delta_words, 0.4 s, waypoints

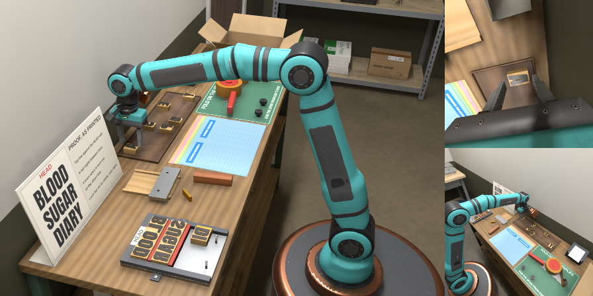R -283 896 1326, 0 100 0, -96 0 27, 55. Camera 942, 1 57 82, 100 -2 0

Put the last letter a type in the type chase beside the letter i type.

R down 13 tipaway 0
